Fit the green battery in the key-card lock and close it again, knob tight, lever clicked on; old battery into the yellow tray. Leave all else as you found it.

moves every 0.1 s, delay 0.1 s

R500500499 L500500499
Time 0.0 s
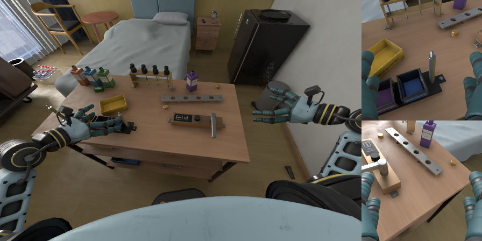C555 R580582329440545566566481573112t519434631i519566631m481566631r481434631e590609240 L426592320536544582589509456112t519566631i519434631m481434631r481566631e402599205

R500497499 L500497499
R500490499e501491500 L500490499e500491500
R500480499e501482501 L500480499e499482501
R500472499e501474501 L500472500e499474501
R500470499e500471500 L500470499e500471500
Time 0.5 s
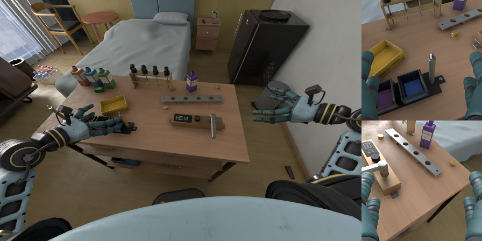C555 R580582328440545566566481573112t519434631i519566631m481566631r481434631e591608240 L426592320536544582589509456112t519566631i519434631m481434631r481566631e402599206

R500474499e498472499 L500474499e501472499
R500482499e498480498 L500483499e502480498
hold
hold
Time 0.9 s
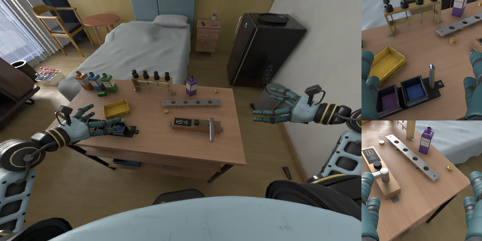C555 R580582328440545566566481573112t519434631i519566631m481566631r481434631e591608240 L426592320536544582589509456112t519566631i519434631m481434631r481566631e402599206

hold
hold
hold
B501505493
B502515479
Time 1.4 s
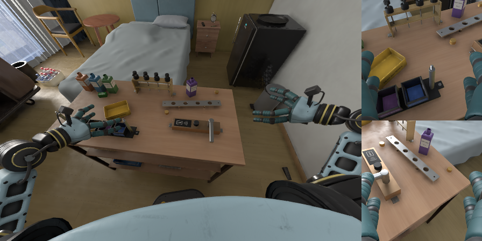C555 R580582328440545566566481573112t519434631i519566631m481566631r481434631e591608240 L426592320536544582590509456112t519566631i519434631m481434631r481566631e402599205

B503528462
B505538448
R495498499 L495500499 B507546437
B508551430
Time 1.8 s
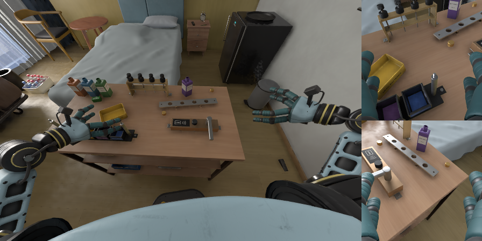C555 R579582328440544566566481573112t519434631i519566631m481566631r481434631e589608240 L425592320536544582589509456112t519566631i519434631m481434631r481566631e401599205

B508554427
B508553428
B507549433
B506542442
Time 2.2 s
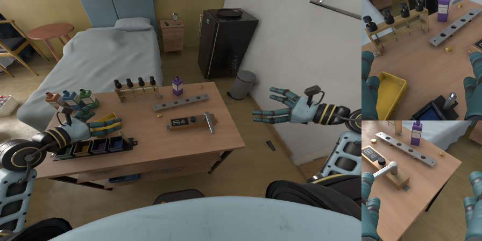C555 R580582329440545566566481573112t519434631i519566631m481566631r481434631e591609240 L426592320536544582589509456112t519566631i519434631m481434631r481566631e402599206

B505533455
B503522470
B501510486
hold
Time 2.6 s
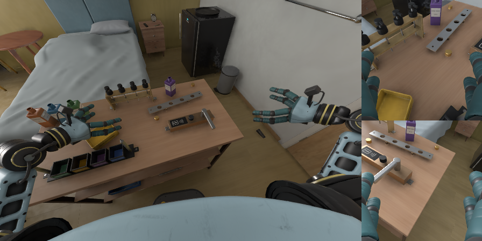C555 R581582329440545566566481573112t519434631i519566631m481566631r481434631e592608240 L426592320536544582590508456112t519566631i519434631m481434631r481566631e403599206

hold
hold
hold
hold
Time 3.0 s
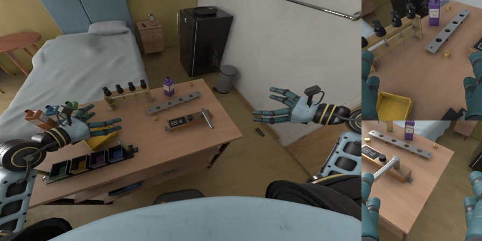C555 R580583329440544566566481573112t519434631i519566631m481566631r481434631e590609240 L425592320536544582589509456112t519566631i519434631m481434631r481566631e401599206

R494501501498502499500t500511500i500490500m500490500r500510500
R490504503495503498500t500512500i500488500m500488500r500512500
R481508505492506497500t500511500i500489500m500489500r500511500
R473511508488509495500t500510499i500490499m500490499r500510499
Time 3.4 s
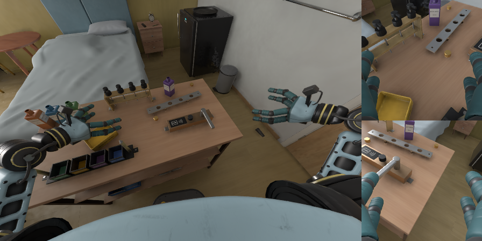C555 R579583329441546566567482572100t519443632i519559632m481559632r481441632e591608240 L426592320536544582589509456112t519566631i519434631m481434631r481566631e402599206

R464514510485512494500t500511500i500489500m500489500r500511500
R459515512483513493500t500511500i500489500m500489500r500511500
R457516513482514493500t500512500i500489500m500489500r500511500e518490524
R456517513481514493500t500512500i500489500m500489500r500511500e520487535
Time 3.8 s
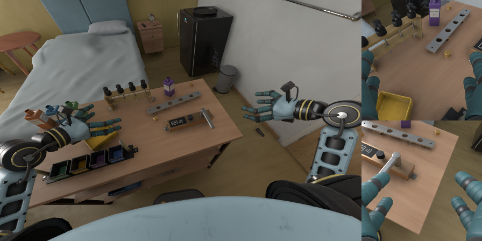C555 R570587332451559564573488567075t519455631i519547631m481547631r481454631e594607241 L426592320536544582590509456112t519566631i519434631m481434631r481566631e402599206

R456517513481515492500t500512500i500489500m500489500r500511500e518485545
R456518513481515492500t500507500i500489500m500489500r500511500e514483555
R456517514481515492500t500505500i500494500m500494500r500506500e509481562
R456518514481515492500t500504500i500495500m500495500r500505500e506475567
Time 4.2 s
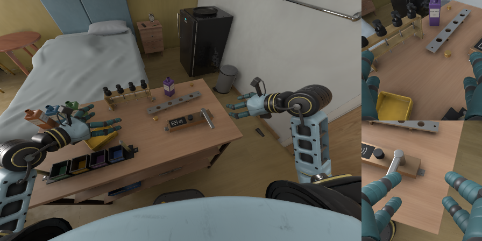C555 R556593336465575557582495557049t519469631i519534631m481534631r481466631e599603253 L426592320536544582590509456112t519566631i519434631m481434631r481566631e402599205

R457518514481515492500t500504499i500494499m500494499r500506499e500472569
R458518514481515492500t500514496i500479494m500479494r500521494e491472567
R462517513482514493500t500505499i500492498m500492498r500508498e481477561
R465515512484513493500t500497501i500502501m500502501r500498501e475481553
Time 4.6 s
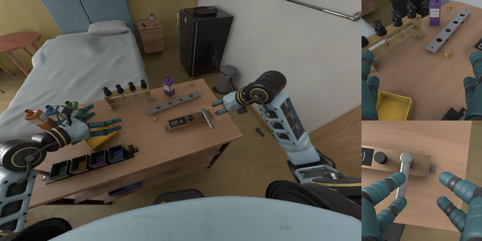C555 R543599340480587544590498544034t519475630i519525630m481525630r481475630e600595273 L426592320536544582590509456112t519566631i519434631m481434631r481566631e402599205

R472511509487510494500e476485541
R479507506491507496500i500507502m500507502r500493502e481489529
R487504503495504498500e489493517
hold
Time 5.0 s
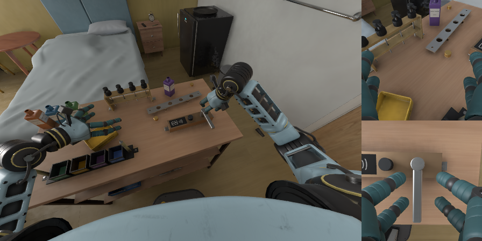C555 R534604343491594532594498534037t519473631i519526631m481526631r481474631e593590287 L426592320536544582590509456112t519566631i519434631m481434631r481566631e402599205

R498501500499501500500
hold
hold
hold
